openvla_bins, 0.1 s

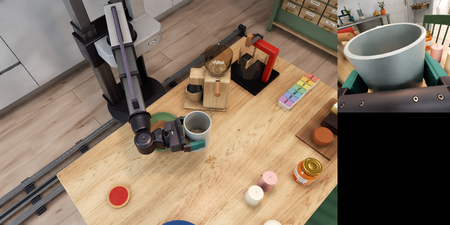R 99 64 871, 98 -21 3, 19 81 -55, 90. Camera 954, -8 -55 -83

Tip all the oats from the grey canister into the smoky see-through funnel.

127 123 122 128 128 128 216
